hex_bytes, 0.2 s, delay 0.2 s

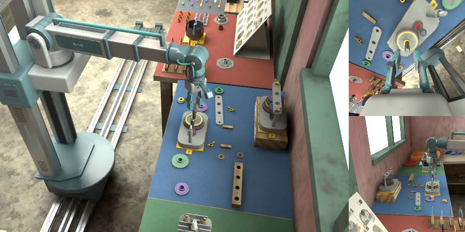R 79 988 1033, 0 100 0, -85 0 -52, 32. Camera 1134, 0 72 70, 100 0 0

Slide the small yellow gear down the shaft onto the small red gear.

5D97718A080080080098C
